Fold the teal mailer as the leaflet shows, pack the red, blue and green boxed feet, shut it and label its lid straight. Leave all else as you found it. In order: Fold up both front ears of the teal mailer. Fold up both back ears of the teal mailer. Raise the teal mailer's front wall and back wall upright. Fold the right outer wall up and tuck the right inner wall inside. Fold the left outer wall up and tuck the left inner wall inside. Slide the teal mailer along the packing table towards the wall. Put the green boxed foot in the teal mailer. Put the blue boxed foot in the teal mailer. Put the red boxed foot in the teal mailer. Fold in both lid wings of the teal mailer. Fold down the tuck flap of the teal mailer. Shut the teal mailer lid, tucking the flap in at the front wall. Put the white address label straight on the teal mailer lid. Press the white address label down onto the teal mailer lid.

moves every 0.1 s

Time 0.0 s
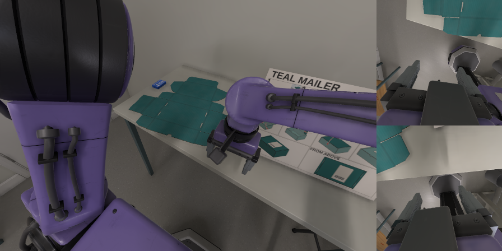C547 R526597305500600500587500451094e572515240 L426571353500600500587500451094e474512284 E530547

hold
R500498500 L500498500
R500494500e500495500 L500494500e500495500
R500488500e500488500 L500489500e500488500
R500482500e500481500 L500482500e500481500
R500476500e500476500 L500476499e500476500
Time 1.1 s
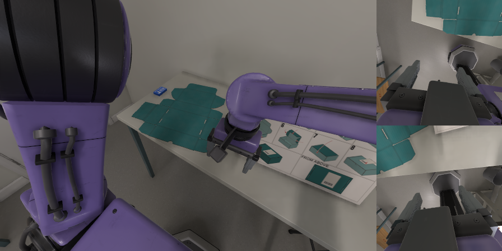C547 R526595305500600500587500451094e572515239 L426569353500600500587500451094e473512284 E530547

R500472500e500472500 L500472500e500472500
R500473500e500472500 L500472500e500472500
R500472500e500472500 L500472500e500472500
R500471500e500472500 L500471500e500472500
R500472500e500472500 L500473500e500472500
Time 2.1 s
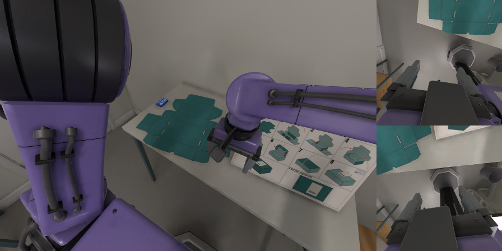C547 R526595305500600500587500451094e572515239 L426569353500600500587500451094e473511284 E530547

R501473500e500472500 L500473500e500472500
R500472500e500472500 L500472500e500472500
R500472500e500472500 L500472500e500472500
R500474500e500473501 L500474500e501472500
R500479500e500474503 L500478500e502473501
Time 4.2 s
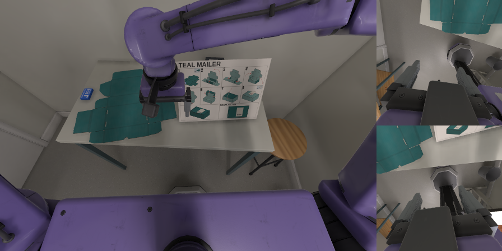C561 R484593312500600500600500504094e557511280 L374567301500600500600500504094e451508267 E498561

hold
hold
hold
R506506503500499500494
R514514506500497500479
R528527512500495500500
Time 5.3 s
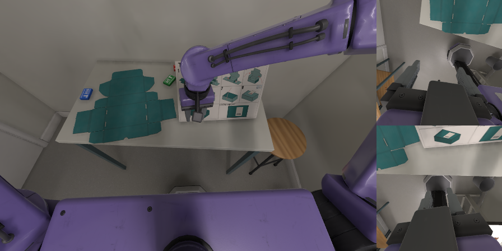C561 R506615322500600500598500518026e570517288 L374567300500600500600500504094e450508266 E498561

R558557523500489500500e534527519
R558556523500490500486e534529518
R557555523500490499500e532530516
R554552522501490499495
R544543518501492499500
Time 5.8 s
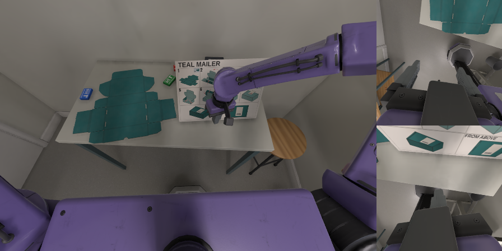C561 R529637331500600499595500532000e584529295 L374567300500600500600500504094e450508266 E498561

R533531513501494500500
R519518508
L499500499
hold
hold
hold
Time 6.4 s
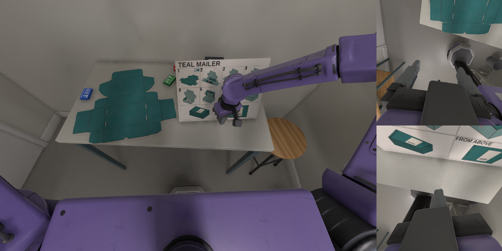C561 R535643333500600500593500536000e588534297 L374567300500600500600500504094e451508266 E498561

hold
L500501500
L501507498497499499500
L503519495492497497500e492500505
L505535491486495494500e485501509
L508550486479492492500e477502513
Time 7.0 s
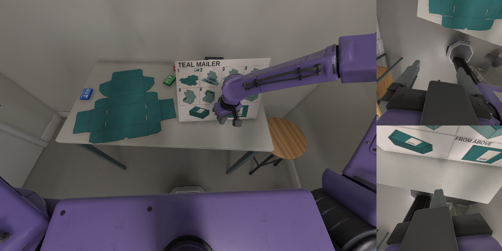C561 R535643334500600500593500536000e588534297 L375574299504599491600497507094e448508268 E498561

L512563480472491491500e470505518
L517573473466491492500e464508522
L523578465461493493500e458512524
L528580459458497496500e452516526
L532578455456501499500e447521526
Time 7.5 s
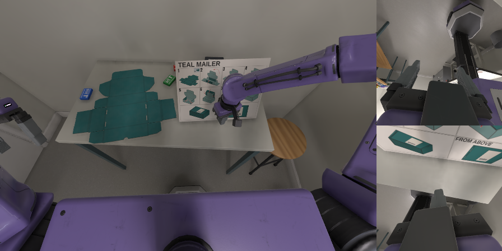C561 R535643333500600500593500536000e588534297 L383603286516582445598494521094e434511276 E498561

L534574453458507502500e443527525
L535570455464513505500e440532522
L537566461472518507500e439537519
L539563469482522508500e439541514
L542561480494523508500e439545508
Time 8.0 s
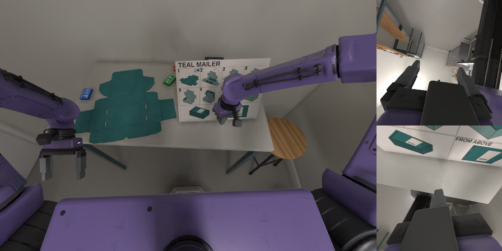C561 R535643333500600500593500536000e588534297 L397631270496550413600507500094e411524286 E498561

L545558493507522506500e441547501
L550554506519518505500e443548494
L554548519529512503500e446548488
L557540531536504501500e450547483
L558530542541496498500e455544478
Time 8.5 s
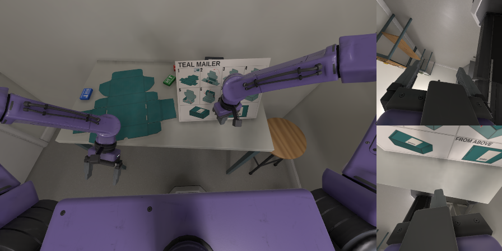C561 R535643333500600500593500536000e588534297 L418651274476571433597517483094e389544285 E498561

L555519550543489496500e458541473
L549508555543484495500e463538471
L541498556540480494500e468533470
L532490554537479493500e474528470
L524486549532479493500e478522472
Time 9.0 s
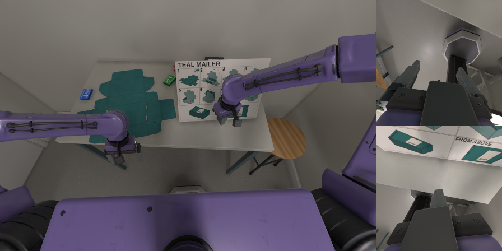C561 R535643333500600500593500536000e588534297 L435653295492597477598512514094e375558275 E498561

L517484542526482494500e482518476
L511485532520485495500e489515482
L506489522514490496500
L503493513
L501497506
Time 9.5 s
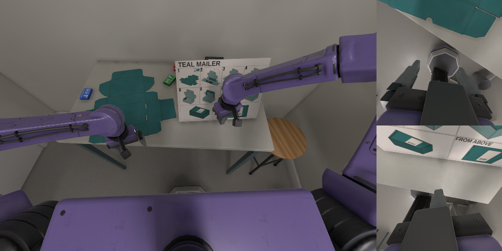C561 R535643333500600500593500536000e588534297 L439648306500600499595500532094e371563268 E498561

hold
L500500500500499500500
hold
hold
Re504504501 L500500500500500500500
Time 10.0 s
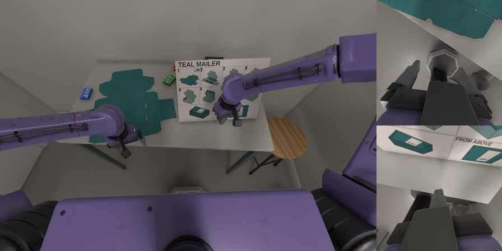C561 R535643333500600500593500536000e588534297 L439648306500600500594500533094e371563268 E498561

Re514514503
Re524525503
Re529534503
Re530538502
Re525534501
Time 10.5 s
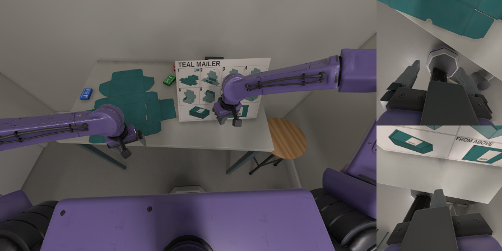C561 R535643333500600500593500536000e596543298 L439648306500600500595500533094e370563268 E498561

hold
hold
hold
hold
hold
B500500501
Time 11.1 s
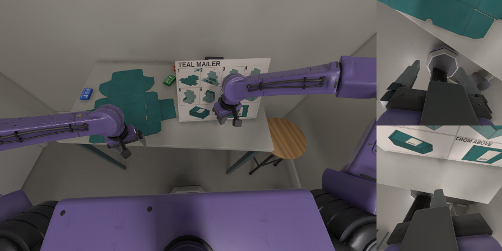C561 R535643333500600500593500536000e600548298 L439648306500600500595500533094e371563268 E498561

B500500505
B500500513
B500500522
B500500530
L499500499 B500500537
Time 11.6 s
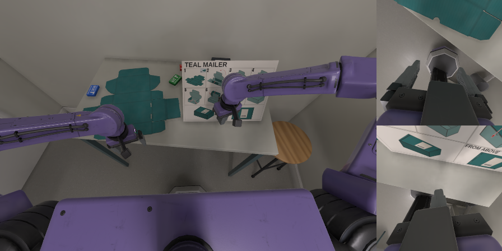C561 R535643333500600500593500536000e600548298 L439648306500600500595500533094e370563268 E498561

R499500500 B500500544
B500500550
B500500556
R499499500 B500500562
B500500568
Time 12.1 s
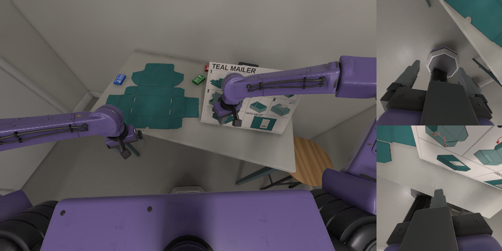C561 R535643333500600500593500536000e600548298 L439648306500600500595500533094e370564267 E498561

R499499500 B500500573
R499500500 L499500499 B500500577
B500500579
B500500581
R500500500500499500500 B500500583
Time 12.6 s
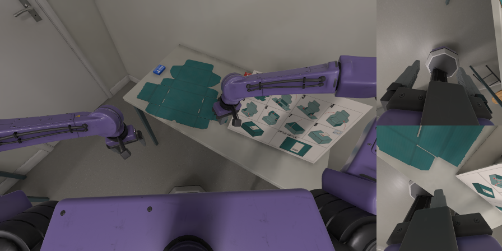C561 R535643334500600500593500536000e600548298 L439648306500600500595500533094e370564267 E498561

B500500585
B500500585
B500500583
B500500582
B500500580
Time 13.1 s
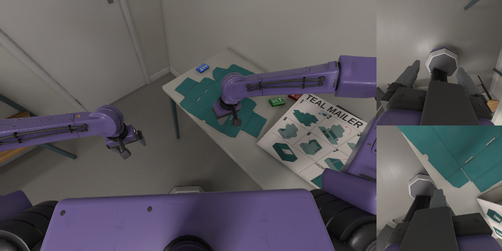C561 R535643334500600500593500536000e600548298 L439648306500600500595500533094e370564267 E498561

B500500577
B500500572
B500500567
B500500562
B500500557
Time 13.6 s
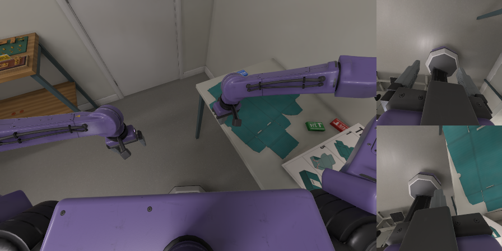C561 R535643334500600500593500536000e600548298 L439648306500600500595500533094e370564267 E498561

B500500551
B500500544
R501500499 L501499501 B500500537
R501500499500501500500 B500500529
B500500521
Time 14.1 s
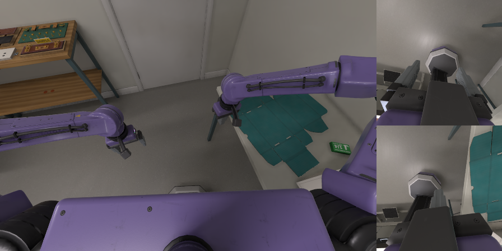C561 R535643334500600500593500536000e600548298 L439648306500600500595500533094e371564267 E498561

R501500500 L501500500 B500500513
R502500500 L501500500
B506500501
B515500499
B526500500
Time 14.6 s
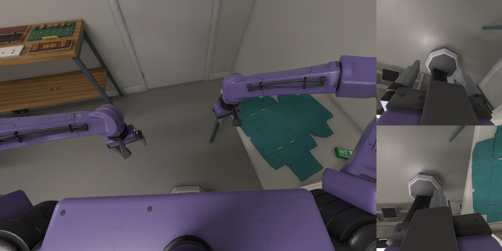C561 R535643334500600501593500536000e600548300 L439648307500600500595500533094e370564269 E498561

B537500500
B547500501
B554500501
B560500501
B564500501
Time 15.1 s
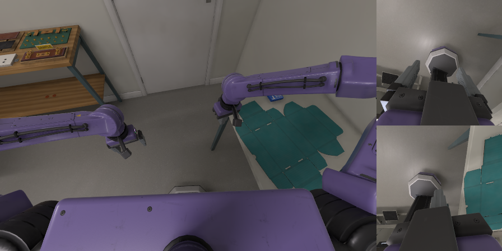C561 R535643334500600500593500536000e600548298 L439648306500600500595500533094e371563268 E498561

B567500501
B568500501
B567500501
B563500501
B559500501
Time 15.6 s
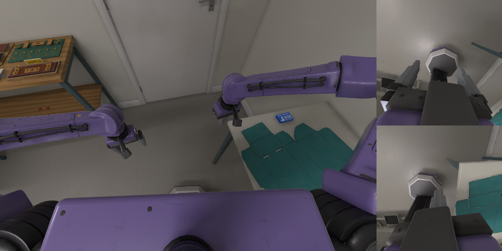C562 R535643333500600500593500536000e600548297 L439648306500600500595500533094e371563267 E498561

B552500501
B544500501
B535500500
B525500500
B514500500
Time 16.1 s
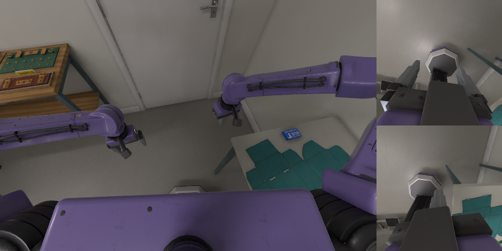C562 R535644333500600500593500536000e600548297 L439648305500600499595500533094e371563267 E498561

B504500499
B500500494
B499500487
B500500479
L501501502 B500500471
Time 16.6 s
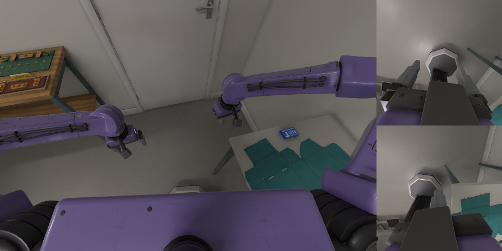C561 R535643334500600500593500536000e600548299 L439648306500600500595500533094e371563268 E498561

B500500464
B500500458
R501499498 L501499499 B500500452
L501499500 B500500446
R501500500 B500500440
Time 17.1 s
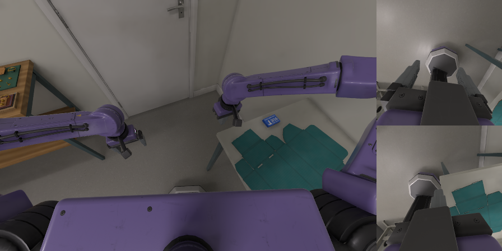C561 R535643334500600500593500536000e602548296 L439648306500600500595500533094e372563271 E498561

B500500435
R501500500 B500500431
B500500427
B500500423
B500500420
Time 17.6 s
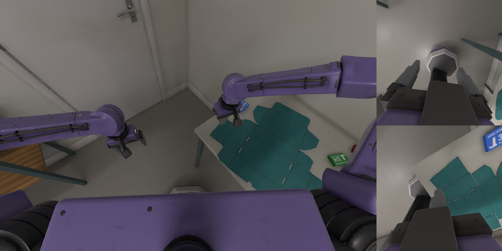C561 R536643333500600500593500536000e600548298 L439648306500600500595500533094e371563268 E498561

B500500418
B500500416
L501500500 B500500415
B500500415
B500500415
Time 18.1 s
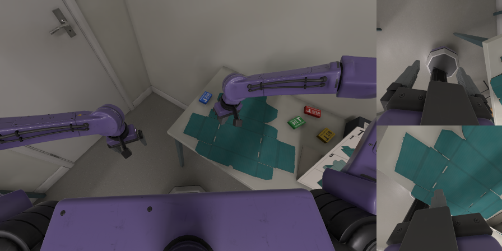C561 R536643333500600500593500536000e600548298 L439648306500600500595500533094e371563268 E498561

B500500416
B500500417
B500500420
B500500423
B500500426
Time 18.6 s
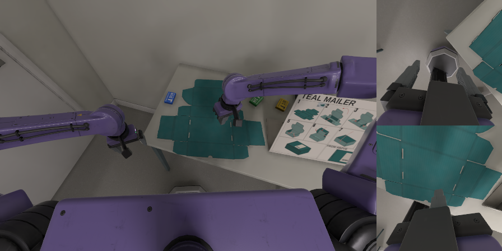C561 R535643333500600500593500536000e600548298 L439648306500600500595500533094e371563268 E498561

B500500430
B500500435
B500500440
L499500499 B500500445
B500500451
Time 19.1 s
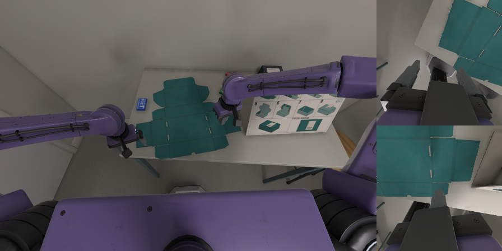C561 R535643333500600500593500536000e600548298 L439648306500600500595500533094e371563268 E498561

B500500458
B500500465
R499500500 L499500500 B500500472
B500500478
B500500485
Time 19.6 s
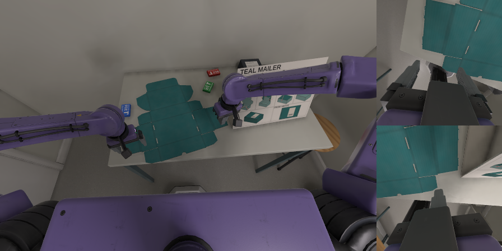C561 R535643333500600500593500536000e600548298 L439648306500600500595500533094e371563268 E498561

R499500500 L499500499
hold
hold
hold
hold
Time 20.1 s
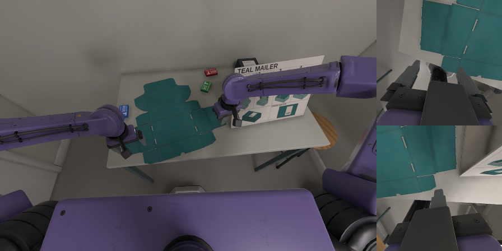C561 R535643333500600500593500536000e600548298 L439648306500600500595500533094e371563268 E498561

hold
R500508499 L501506497500500500479
R500517499500501500500 L502514494500500500460
R500534498 L504528488500500500460
R501547497500502500500e492522514 L506539484500500500460
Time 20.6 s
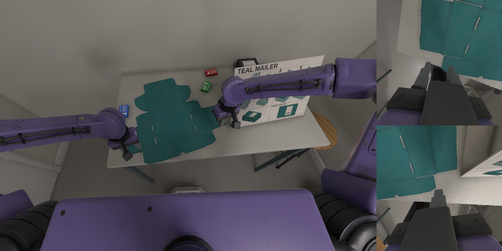C561 R535648333500600500594500535000e599550300 L440652305500600500595500533043e371564269 E498561

R501557496500502500500e491528516 L507547484500500500460
R501558496500502500500e489531516 L506548487500500500484
R500551497e489527514 L504542491
R499540498e490522511 L502533495
R499526499 L501522498
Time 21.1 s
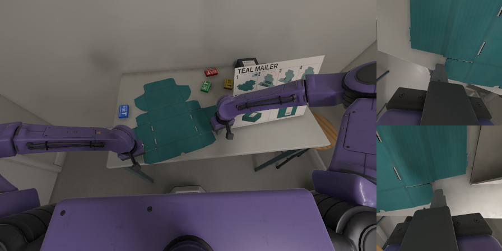C561 R535669332500600500594500533000e595561306 L442669300500600500595501533000e375570276 E498561

R500516499 L500513499
hold
L500503500
hold
hold
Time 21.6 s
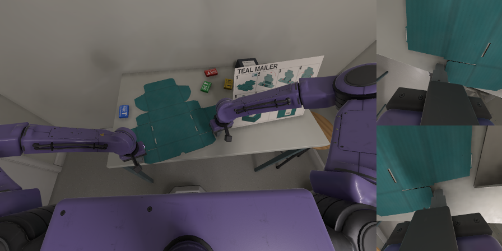C561 R535672332500600500594500533000e594563307 L442672300500600500595500533000e375571278 E498561

R496503499 L504502501
R493501497 L507501502
R492495497 L508495502
R493487498 L507487503
R494480499 L505479502e498492496
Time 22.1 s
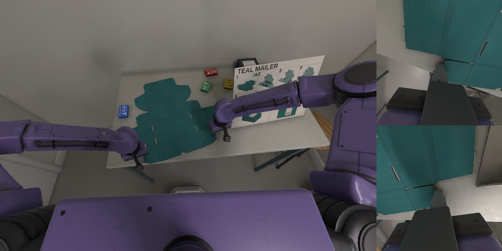C561 R534670331501600500594499533000e592561307 L443670300499600499595501533000e377570279 E498561

R492475497 L507475502e498491496
R490475495 L510475503e500491499
R489479496 L511479504
R497493499 L503493501
R507508502 L493508498
